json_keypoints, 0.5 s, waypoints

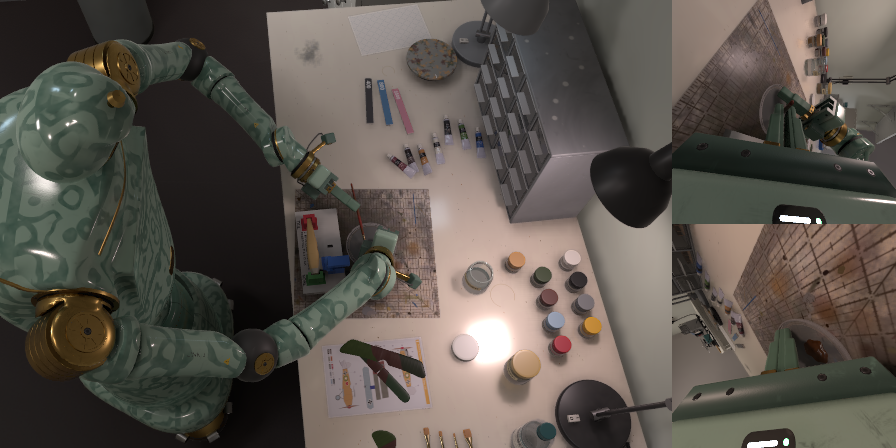R 612 79 17, 27 69 -67, -24 -63 -74, 0. L 535 143 68, 75 -48 -45, 13 -56 82, 4. Base. Camera 422 -522 1354, 5 43 -90, 100 -6 3
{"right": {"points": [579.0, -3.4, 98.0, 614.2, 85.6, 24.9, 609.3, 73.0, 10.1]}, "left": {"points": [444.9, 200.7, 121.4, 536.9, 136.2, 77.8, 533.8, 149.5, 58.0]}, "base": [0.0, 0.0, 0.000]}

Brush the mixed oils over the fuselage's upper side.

{"right": {"points": [578.6, -2.6, 91.2, 613.0, 85.5, 16.6, 608.0, 72.8, 2.0]}, "left": {"points": [463.0, 171.6, 120.3, 560.0, 116.6, 74.9, 556.5, 127.6, 58.5]}}
